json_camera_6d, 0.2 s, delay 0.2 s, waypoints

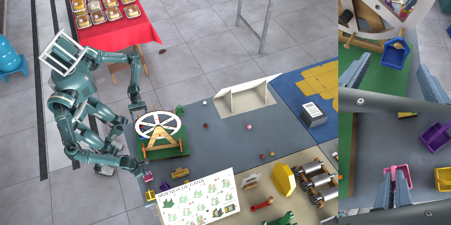R -132 353 1685, 47 40 79, 38 72 -59, 5. L -177 58 1797, 23 97 -2, -97 22 -4, 76. Base. Camera 1631, -9 -60 -79
{"right": {"position": [-0.132, 0.353, 1.685], "rotation": [0.798, -0.573, -0.187, 0.379, 0.717, -0.585], "gripper": 0.005}, "left": {"position": [-0.177, 0.058, 1.797], "rotation": [0.032, -0.026, -0.999, -0.974, 0.225, -0.037], "gripper": 0.076}, "base": [0.000, 0.000, 0.000]}

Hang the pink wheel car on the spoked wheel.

{"right": {"position": [-0.188, 0.271, 1.677], "rotation": [0.753, -0.622, -0.216, 0.449, 0.725, -0.523], "gripper": 0.003}, "left": {"position": [-0.204, -0.045, 1.777], "rotation": [0.193, -0.074, -0.978, -0.826, 0.526, -0.203], "gripper": 0.076}, "base": [0.000, 0.000, 0.000]}
